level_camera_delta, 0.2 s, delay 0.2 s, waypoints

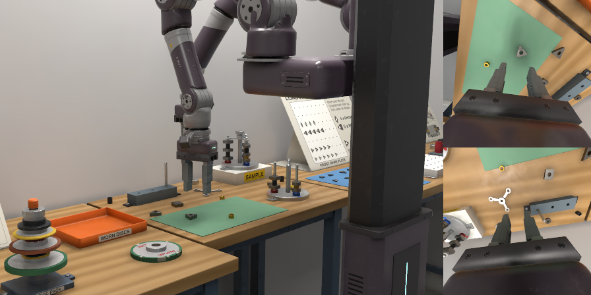R -85 298 1705, 0 100 0, -71 0 -71, 30. L -61 366 1482, 0 100 0, -88 0 47, 45. Base. Camera 446, 0 17 98, 100 0 0

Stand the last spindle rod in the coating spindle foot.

R426504482500499501500 L475528482500511501500 B500500500
